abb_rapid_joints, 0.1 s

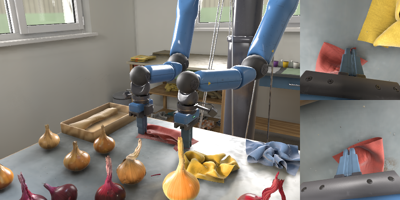R joints -5 15 83 0 -98 -86, 528 -176 14, 1 0 -100, -100 -1 -1, 2. L joints -23 21 74 0 -95 -66, 529 26 14, 1 0 -100, 100 2 1, 2. Torso joints 656. Base. Camera 1262 435 452, -75 -58 -31, -60 80 -3
T_ROB_R: MoveAbsJ [-5.0,15.1,83.0,0.2,-97.8,-85.7], vmax, fine, tool0;
T_ROB_R: g_MoveTo 2.0;
T_ROB_L: MoveAbsJ [-22.9,21.4,73.7,0.1,-94.6,-65.8], vmax, fine, tool0;
T_ROB_L: g_MoveTo 2.1;
Set_torso [655.5];
Set_base [0.0,0.0,0.0];

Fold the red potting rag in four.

T_ROB_R: MoveAbsJ [-4.7,15.3,82.2,0.1,-97.5,-85.3], vmax, fine, tool0;
T_ROB_R: g_MoveTo 3.0;
T_ROB_L: MoveAbsJ [-22.7,21.9,72.6,-0.1,-94.6,-65.1], vmax, fine, tool0;
T_ROB_L: g_MoveTo 3.1;
Set_base [0.0,0.2,0.0];
